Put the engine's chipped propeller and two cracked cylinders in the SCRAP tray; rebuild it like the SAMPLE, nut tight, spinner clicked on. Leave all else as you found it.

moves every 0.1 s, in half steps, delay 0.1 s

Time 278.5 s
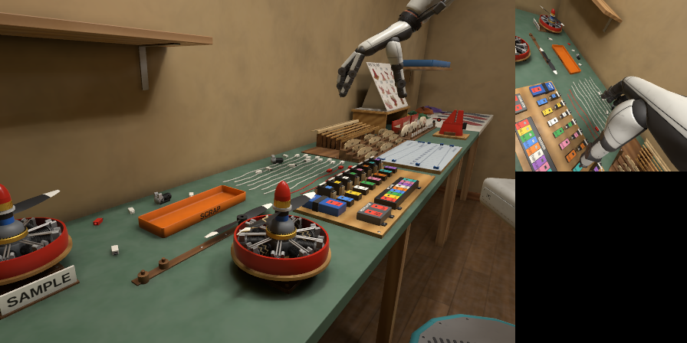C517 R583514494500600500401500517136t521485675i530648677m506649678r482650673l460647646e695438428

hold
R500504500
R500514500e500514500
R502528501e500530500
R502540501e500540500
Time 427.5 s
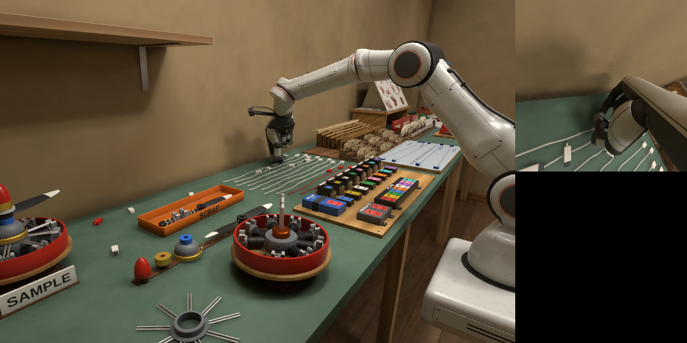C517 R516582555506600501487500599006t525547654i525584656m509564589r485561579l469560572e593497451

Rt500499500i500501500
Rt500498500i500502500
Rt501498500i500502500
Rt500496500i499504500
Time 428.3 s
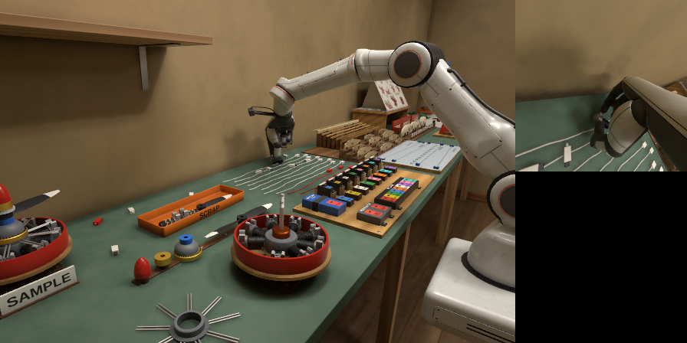C517 R516582555506600501487500599014t524542654i524591657m509563594r486559582l469558574e593497451

R502478501m500499508r499502506l501499507
R503462499m500500503r500501505l501499506
R510450499m499500503r500500503l501499505
R517448499r500499502
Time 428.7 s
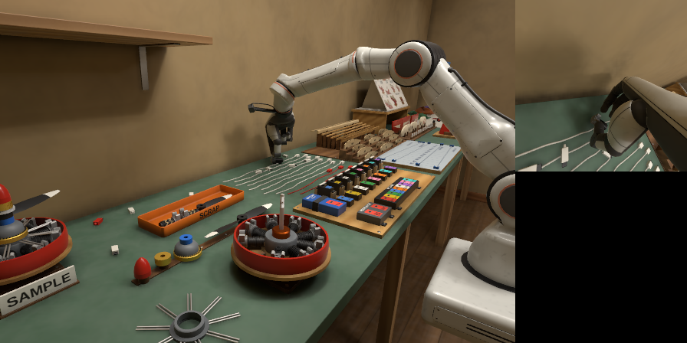C517 R516578555506600501487500599013t525542654i524591657m509562603r486559590l469555582e594496450

R521452501499502502500
R518464502r500499502
R512480500500502500500
hold
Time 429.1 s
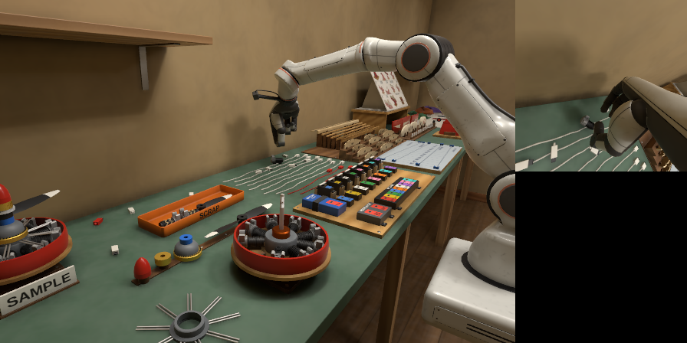C517 R520568556505600501488500599013t525542654i524591657m509561605r486558592l470555584e597493449

Rr500499501
hold
hold
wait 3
R488526497
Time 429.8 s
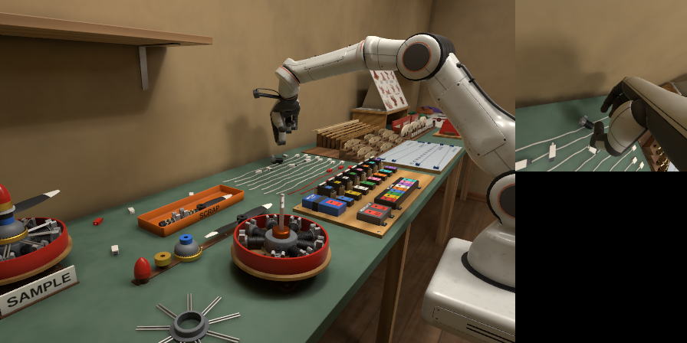C517 R520568555505600501489500599013t525542654i524591657m509561605r486557594l470555585e597493448

R474554495500502500500
R477560495
R490544496
R501532498
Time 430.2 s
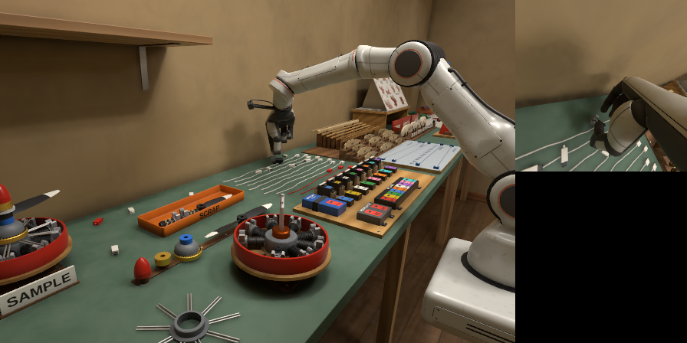C517 R516577555505600500490500599013t525542654i524591657m509561605r486557594l470555585e593496450

R503528499
R503516499
hold
hold
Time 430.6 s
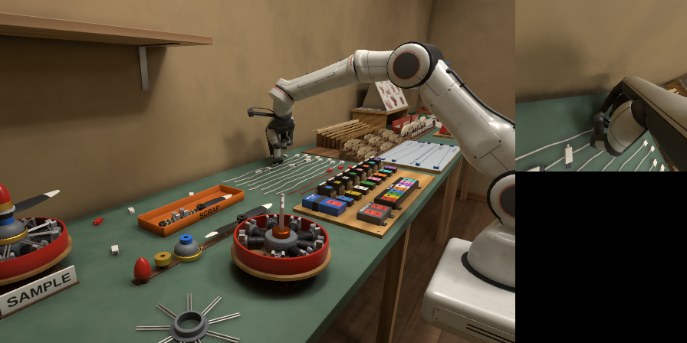C517 R516583555505600500490500599013t525542654i524591657m509561605r486557594l470555585e593497451

hold
Rt500502501i501497500
Rt500508501i501494500
Rt500504500
Rt499503500i500494500
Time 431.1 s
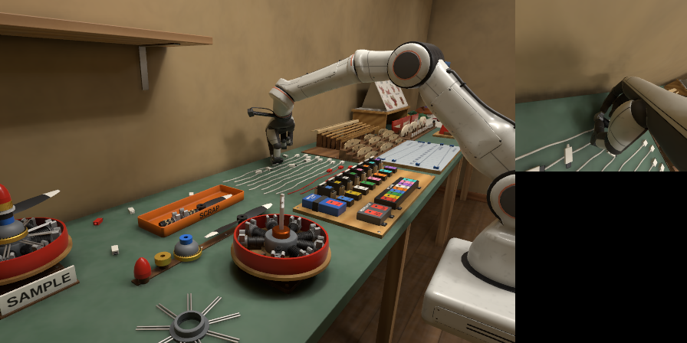C517 R516583555505600501490500599007t525547655i525588657m508562605r486557594l470555585e593497451

Rt500498499i500498499
Rt500502498i500496497m500500498r500501497l500501498
Rt501505497i501494496m501500495r500500496l501501496
Rt501506497r500500496
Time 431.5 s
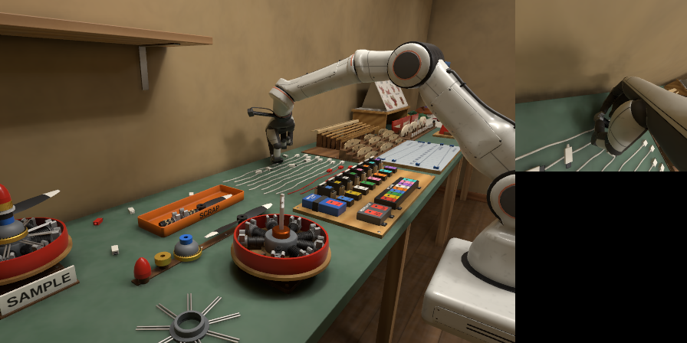C517 R516583555505600501490500599006t524546654i525585656m509562604r486557592l470556583e593497451

Rt501507497i501493497m500500495r500500496l501501496
R500496500m500500496r500500496l501501496
R500494500m500500496r500501496
R501492498m500500496r500501496l500501497
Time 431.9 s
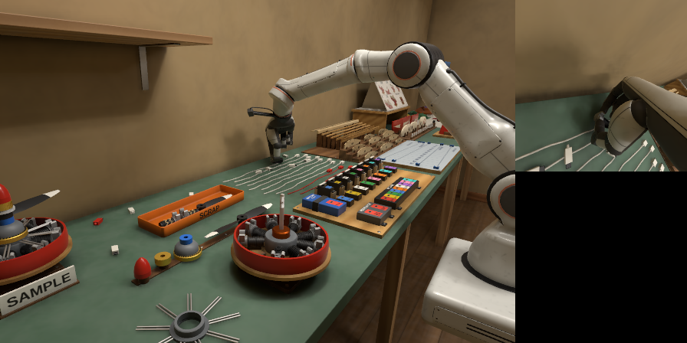C517 R516582555505600501490500599006t525546654i525585656m509562597r486557587l470557578e593497451

R501488498m500500496r500501496l500501497
R503480499m500500496r500501496l500501497
R503474499m500501496r499501497l500501497
R503470499
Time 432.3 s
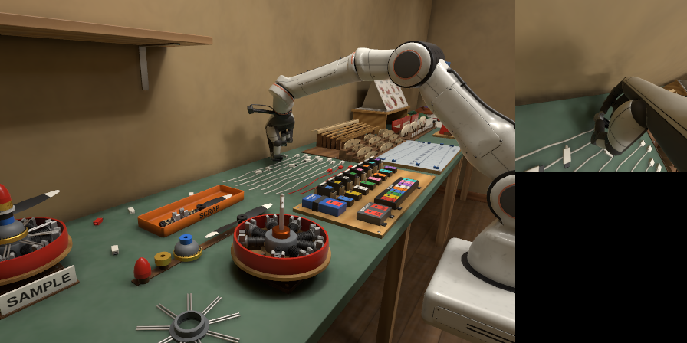C517 R516580555505600501490500599006t525546654i525585656m509562592r486558582l470558574e593497450

R501472498m500502498r499502498l500501499
R501482498
hold
hold
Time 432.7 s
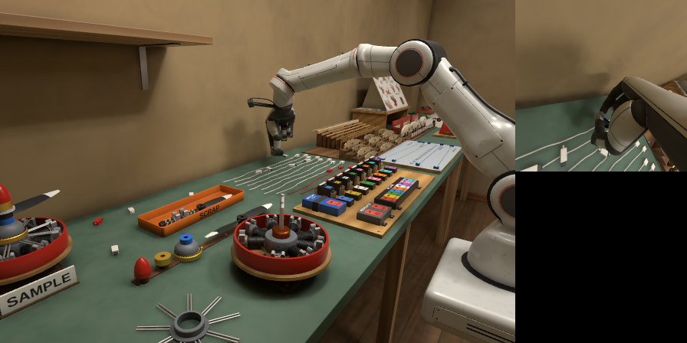C517 R516575555505600501490500599007t525546654i525585656m509564589r485560580l469559572e594496450

hold
hold
R503498499
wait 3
R500474481
R499454457500496500500
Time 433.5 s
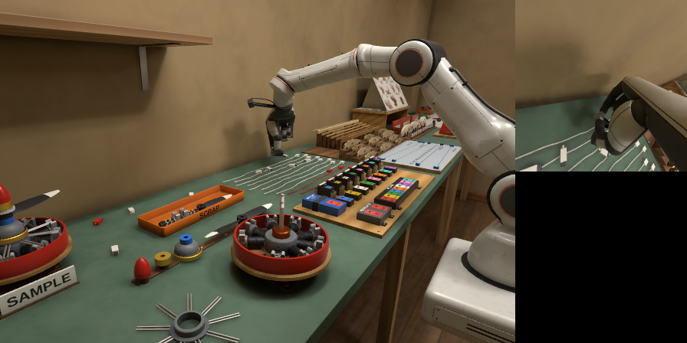C517 R516575555505600500490500599007t525546654i525585656m509564589r485560580l469559572e594496450

R494454427500492500500
R493474403500490500500
R491482392500490500500
R493482389498490499500
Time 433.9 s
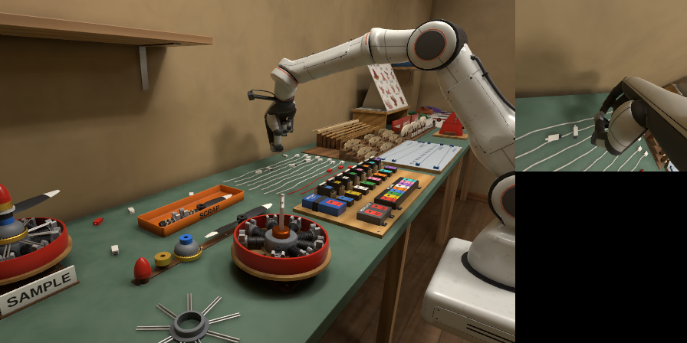C517 R515567538505600502484499599007t525546654i525585656m509564589r485560580l469559572e598487440

R492482390498488499500
R492482390498488499500
R493482389497488498500
R494484391497488498500
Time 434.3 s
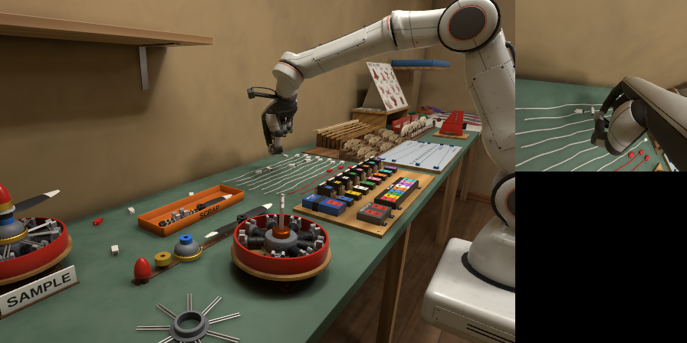C517 R513564514505600503476498597007t525546654i525585656m509564589r485560580l469559572e606479427

R491484392497488501500
R491482392497490501500
R493482389496490500500
R494482391497488498500
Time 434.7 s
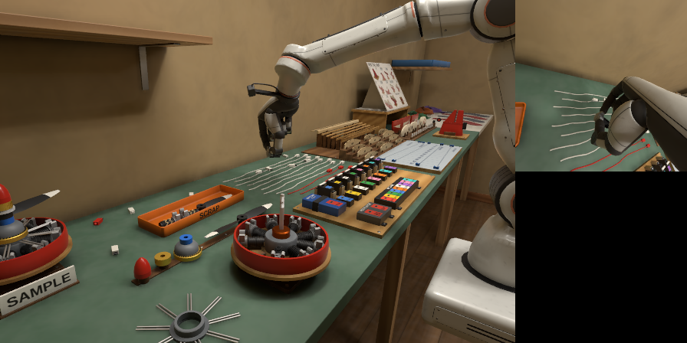C517 R511561491504600503468498595007t525546654i525585656m509564589r485560580l469559572e614474417

R492484393498488499500
R492482390497488501500
R492482390496488500500
R492482390497488498500
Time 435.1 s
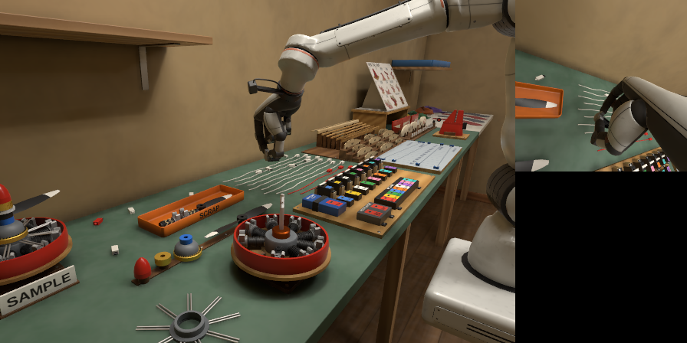C517 R509557467504600503459499591007t525546654i525585656m509564589r485560580l469559572e621471410

R491484392498490499500
R492484390497490501500
R492484393496488500500
R492482390497488498500
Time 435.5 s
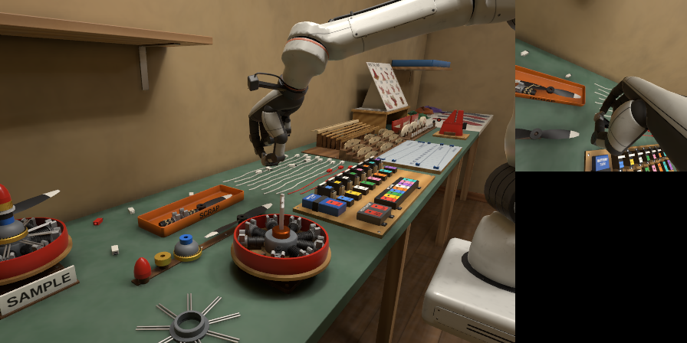C517 R508554443504600504452498588007t525546654i525585656m509564589r485560580l469559572e626471406

R491482392497488498500
R491484392497488501500
R491484392497488501500
R491482388497488498500
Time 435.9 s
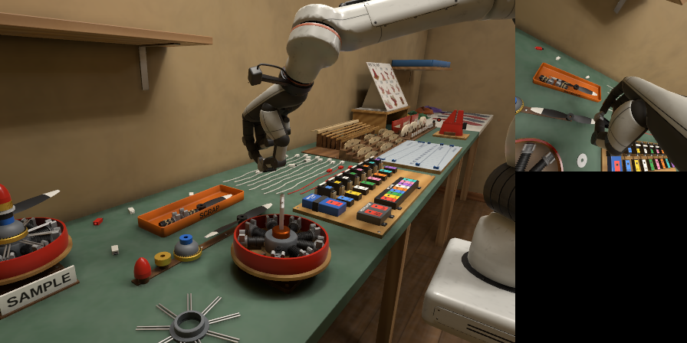C517 R506551420504600504445498583007t525546654i525585656m509564589r485560580l469559572e627470404

R491482392497488498500
R492484393497488501500
R492484390497488501500
R492486393498490499500
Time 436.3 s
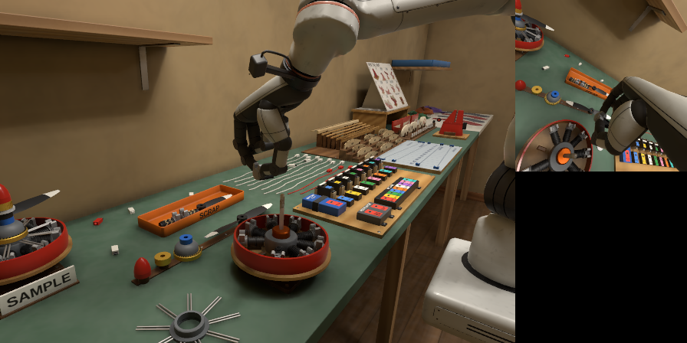C517 R504547396503600505438499578007t525546654i525585656m509564589r485560580l469559572e624471401

R491490392497488498500
R493500396496488500500
R494534420497492501500
R496566450497494501500
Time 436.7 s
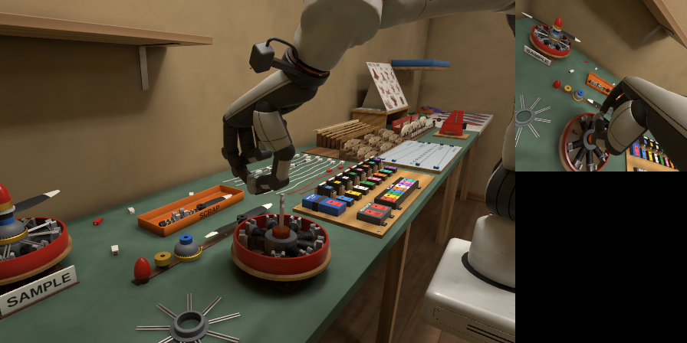C517 R502547373503600504432499573007t525546654i525585656m509564589r485560580l469559572e619472396

R498572477
R500554496
R502530501
R502508501
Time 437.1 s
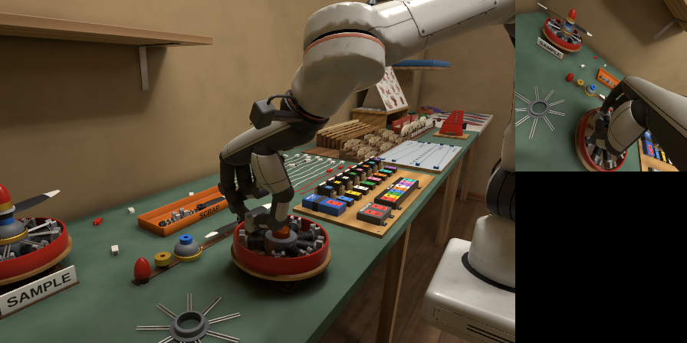C517 R502560369504600504430500572007t525546654i525585656m509564589r485560580l469559572e615473393

hold
R501498503500500500500
hold
hold
hold
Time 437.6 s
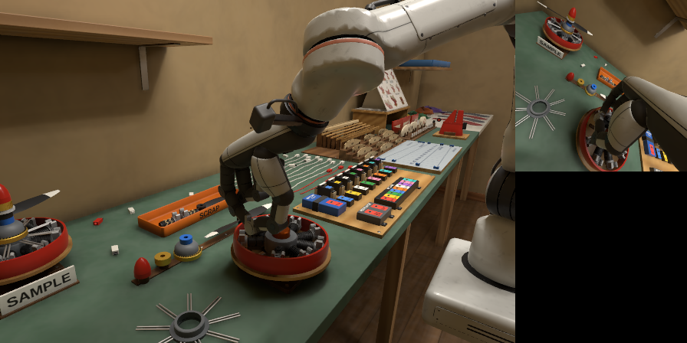C517 R502561369504600504430500572007t525546654i525585656m509564589r485560580l469559572e615473393

hold
hold
hold
hold
R501498503
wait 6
R504512498
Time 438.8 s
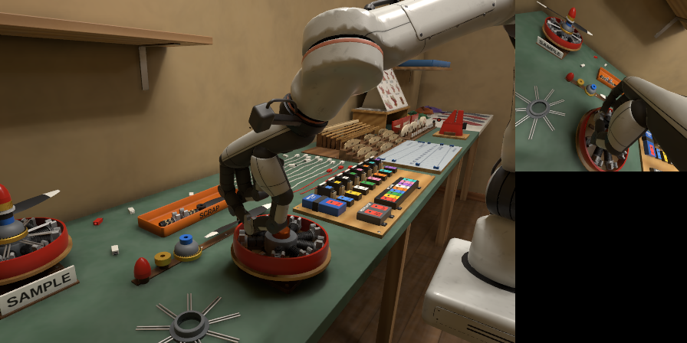C517 R501561369504600504430500572007t525546654i525585656m509564589r485560580l469559572e615473393

R505526496500498500500
R504530498
R504524500
R502520501
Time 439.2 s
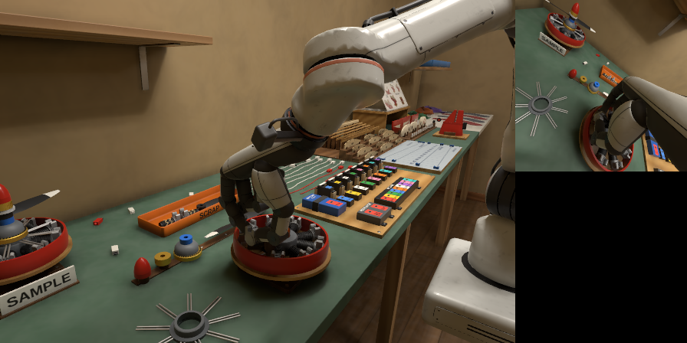C517 R502566368504600504430500571007t525546654i525585656m509564589r485560580l469559572e614474392

R502516501
R503520502
R503520502
R503510502
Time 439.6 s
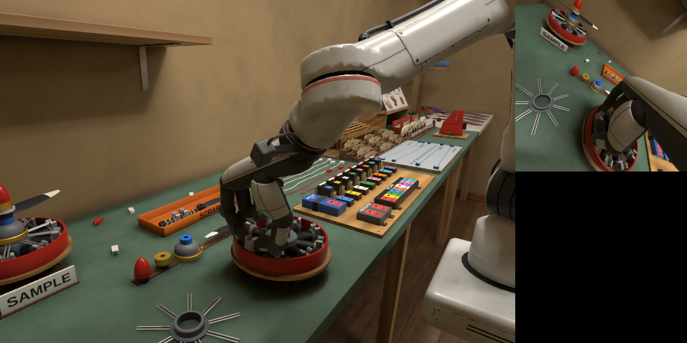C517 R502570368504600504429500571007t525546654i525585656m509564589r485560580l469560572e613474392

hold
hold
R503500502t500505499i501494498
Rt500502499i500498499
Rt500499500i500501500
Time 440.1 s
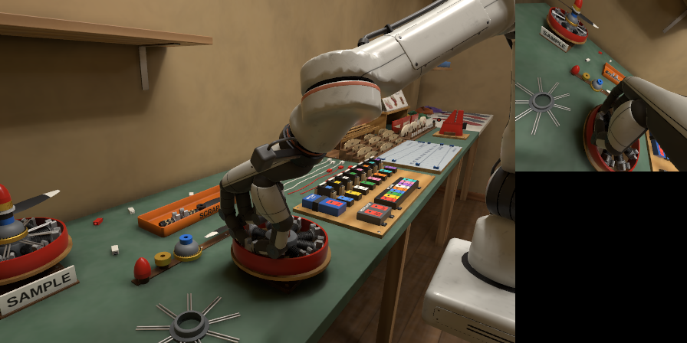C517 R502571368504600504429500571007t525546654i525585657m509564589r485560580l469560572e613474392

Rt500498500i500502500
Rt500497500i500502500
Ri500502500
hold
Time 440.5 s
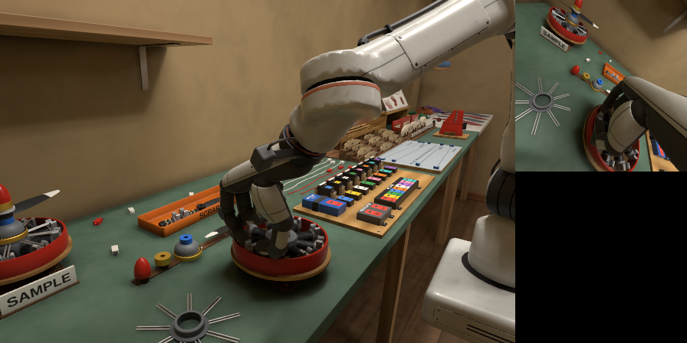C517 R502571368504600504429500571010t525544654i525587657m509564589r485560580l469560572e613474392

hold
Rr501500500l499500500
R503498502
R503494502t500498501
R503476502
R505456503t500499500
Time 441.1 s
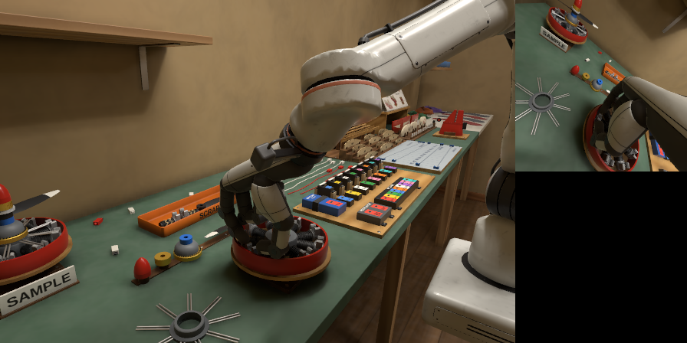C517 R502570368504600504429500571012t525543654i525589657m509564589r486560580l468560572e613474392

R508446510t500501500
R510454514i500501500m500499505r500499502l501500502
R507472512m500499508r499498506l502496505
R504490505m500500508r499499505l501498504
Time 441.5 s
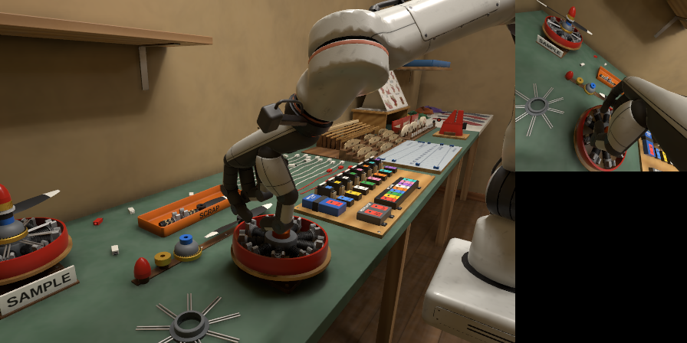C517 R503560370504600504430500571012t525543654i525589657m509563592r487559581l468559574e617473394

Rm500500508r500498509l501498507
R500498500m499499507
Rm499499505r500500501l500500501
Rt500496506i499506508m499499508
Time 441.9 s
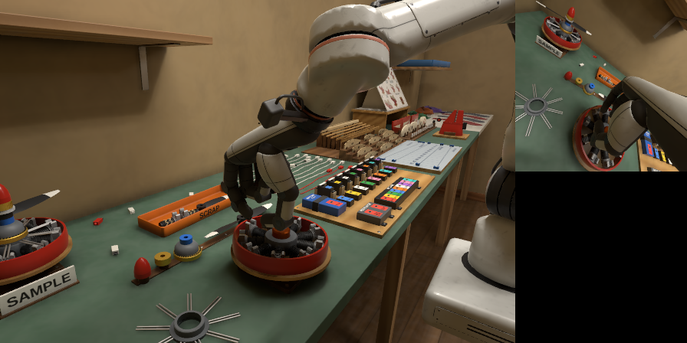C517 R503560370504600504430500571012t525543654i525590657m509562602r486557591l469556581e617473394

Rt499481518i497524519m499503529r500501499l500500499
Rt500462522i504544520m498532559r500500502l501499501
Rt500452513i508545509m498576562r500500503l501499503
Rt498464502i508525501m499571538r500500503l501499504
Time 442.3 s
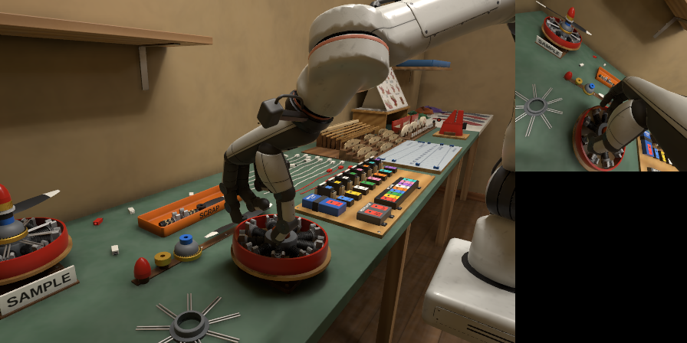C517 R503560370504600504430500571051t524522674i524619677m507568641r486558589l469556580e617473394

Rt497483498i506512498m503549510r500500503
Rt497493498m503521500
Rl500500501
R498500496t500505501i500497501m500497500
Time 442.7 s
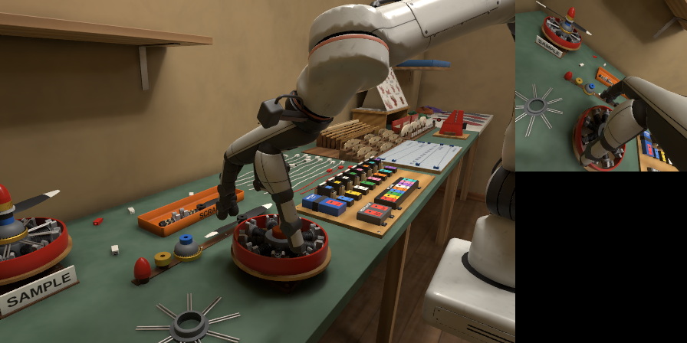C517 R503560370504600504430500571136t522485676i534648677m509648678r486558593l470555584e617473394

R481510474499496502500t500511501i500491501m500489500
R462522447499492502500t500515501i500488501m500488500
R450532430496490502500t500512500i500491499m500489500
R443534426495490504500t500511500i500491499m500488500
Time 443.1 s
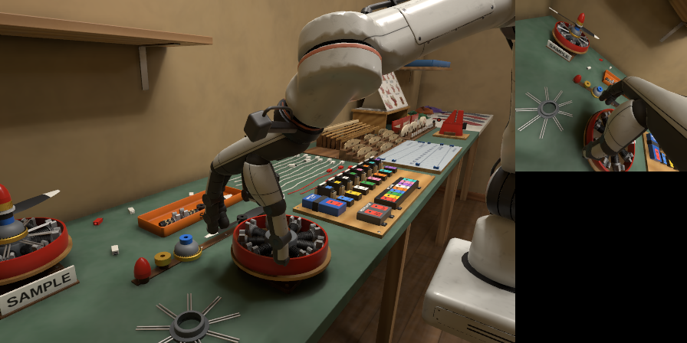C517 R499562364503600504427500569120t522497677i534638679m509638678r486558594l469555584e612474391

R443532426495490504500t500512500i500490500m500488500
R448530429495492504500t500512500i500488500m500488500
R457524441495492504500t500510500i500488500m500488500
R469518456t500509500i500489500m500488500
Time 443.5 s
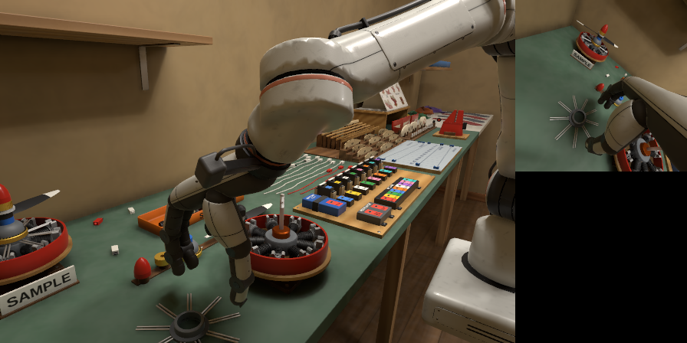C517 R487569348502600501423500564090t522512677i534624678m509623678r486558594l469555585e600481382

R483508478498496503500t500509500i500488500m500488500
Rt500509500i500488500m500488500
Rt500509500i500488500m500494500
Rt500509500i500495500m500494500
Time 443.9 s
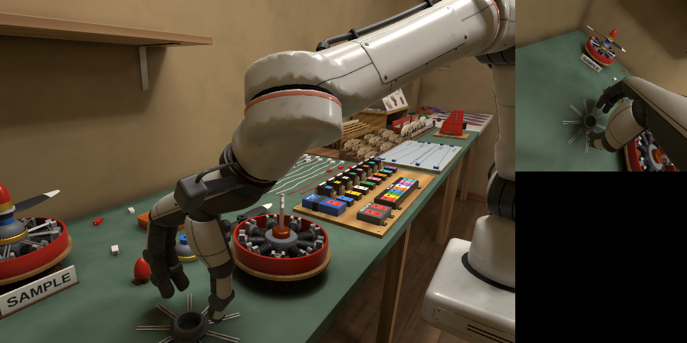C517 R482572342501600501421500561059t522525677i534606678m509605678r486558594l469555585e596484379

Rt500503500i500496500
Rt500503500
Rt500502499i500497499m500498499
Rt500501500i500499500m500499500
Rt500501500
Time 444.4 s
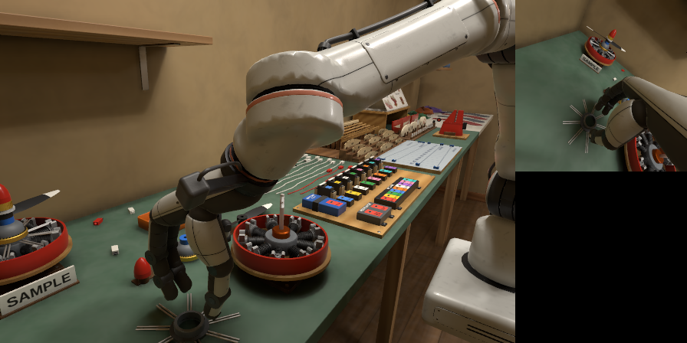C517 R482572342500600500421500561048t522531677i534601678m509601678r486558594l469555585e596484379

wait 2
R496514495
R491528492500502500500
R494534494
R501528498
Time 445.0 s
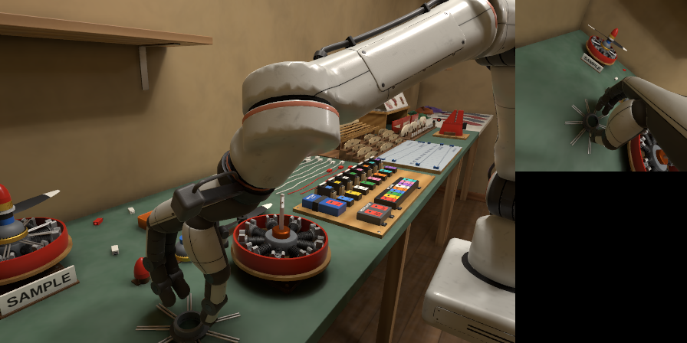C517 R481575341500600500421500562046t522533677i534600678m509600678r486558594l469555585e594486378

R503524502
R502520501
R502510501
hold
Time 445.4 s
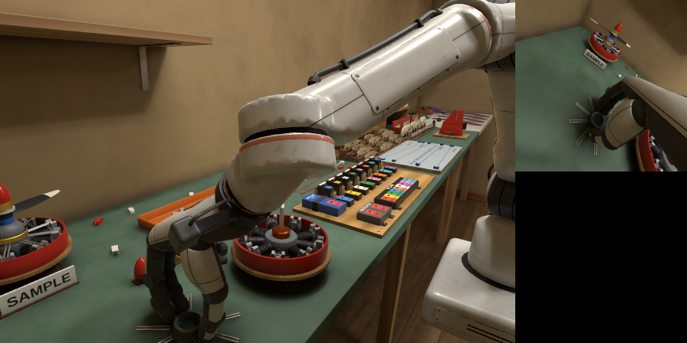C517 R480580341500600500421500562046t522533677i534600678m508599677r486558594l469555585e593487377

Rm501502501
hold
Rt500503500i500497500m501499501
Rt500508500i500491500m500493501
Rt500502500i500499500m500500501
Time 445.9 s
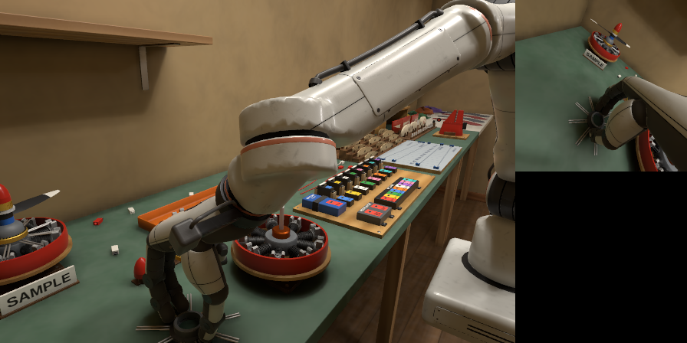C517 R480580341500600501421499562044t522533677i534599678m509599677r486558594l469555585e593487377

Rt500505499i500499499m500499500r500500499l501500499
Rt500510498i499497499m500497499r500500496l501501496
Rt500512497i499495499m500495499
Rr500500496l501501496
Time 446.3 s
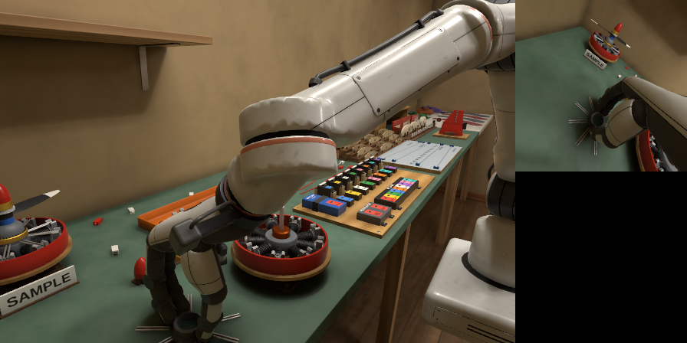C517 R480580341500600501421499562037t522537677i533595678m509596677r486558592l470556583e593487377

Rt500512498i500495499m500494499r500500496l501501496
R502502501r499500496
R502498501r499501496l500501497
R503494502t500512497m500493498r500501496l500501497
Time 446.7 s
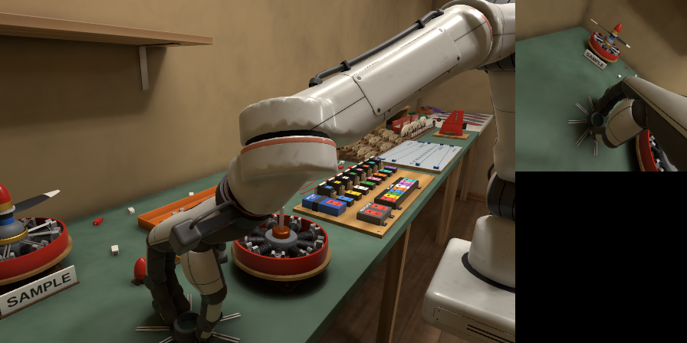C517 R480580341500600501421499562036t522538677i534594678m509596677r486558586l470557578e593487377

R503484502
R502474501t501511497r500501496l500501497
R500468500t502511497i499493498m500493498
R502472501
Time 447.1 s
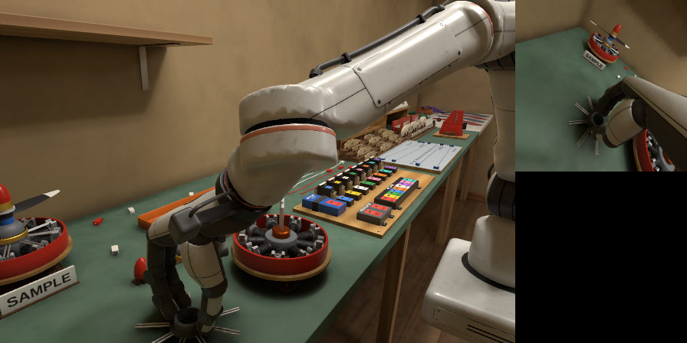C517 R481578341500600500421500562034t521539676i534594678m509595677r486559582l470558574e594486377

R502482501m499494499r499502499l500501499
hold
hold
hold
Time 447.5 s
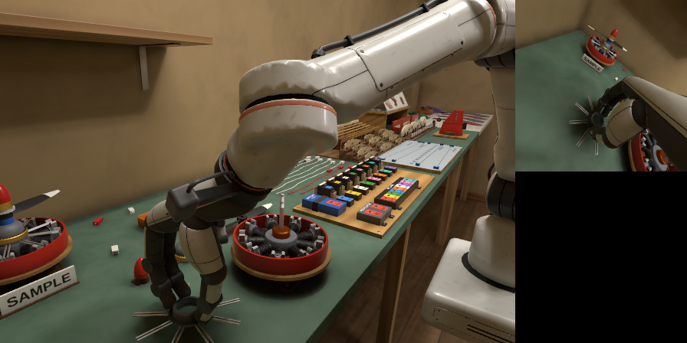C517 R480574341500600500421500562034t521538676i534594678m509594678r486560580l469560572e594486378

R507466507
R517434518
R531416537
R546422554502502501500
